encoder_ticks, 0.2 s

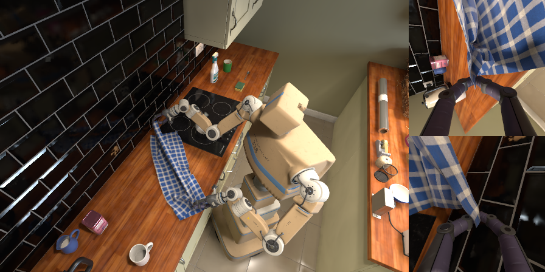R joints 41 4 57 90 -38 -73 -11, 559 -556 1065, 83 -17 -54, 53 -11 84, 0, tips 0 -4 146, 0 7 148. L joints 39 22 -64 113 -14 -74 69, 476 56 998, 76 -25 -60, -57 18 -80, 0, tips 0 4 145, 0 -7 148. Torso joints 591. Camera 625 515 2165, -24 -60 -77, -94 34 3
2510,2093,2701,3073,1614,1223,1925,0,0,-4,146,0,7,148,2497,2301,1316,3330,1893,1211,2830,0,0,4,145,0,-7,148,591

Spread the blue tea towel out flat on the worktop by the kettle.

2509,2125,2609,3016,1704,1303,1930,0,0,17,133,0,-27,126,2521,2297,1331,3304,1876,1238,2838,0,0,-21,130,0,32,120,590
